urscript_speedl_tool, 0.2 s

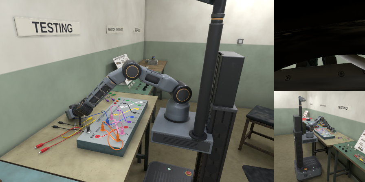R -418 507 947, -71 49 50, -58 0 -81, 11. Base. Camera 532, 1 34 94, 100 -2 0

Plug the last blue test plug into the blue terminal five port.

speedl(in_tool([-0.097, -0.025, -0.106, 0.01, 0.22, 0.15]), a=5)
rq_move(255)
set_base([0.000, 0.000, 0.00])
